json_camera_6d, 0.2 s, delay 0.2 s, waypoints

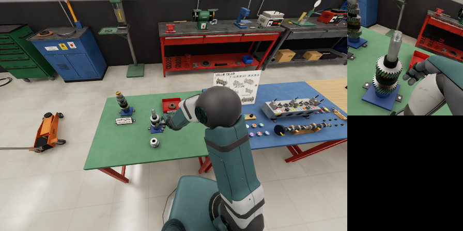R -81 65 827, -39 57 73, 0 -79 61, 72, tips 15 3 124, 21 91 125, 4 90 125. Base. Camera 842, 0 -62 -79
{"arm": {"position": [-0.081, 0.065, 0.827], "rotation": [-0.920, -0.238, -0.311, -0.004, -0.789, 0.614], "gripper": 0.072, "thumb": [0.015, 0.003, 0.124], "index": [0.021, 0.091, 0.125], "middle": [0.004, 0.090, 0.125]}, "base": [0.000, 0.000, 0.000]}

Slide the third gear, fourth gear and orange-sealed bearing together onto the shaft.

{"arm": {"position": [-0.099, 0.113, 0.829], "rotation": [-0.926, -0.159, -0.343, -0.092, -0.785, 0.612], "gripper": 0.072, "thumb": [0.015, 0.003, 0.124], "index": [0.021, 0.091, 0.125], "middle": [0.004, 0.091, 0.125]}, "base": [0.000, 0.000, 0.000]}
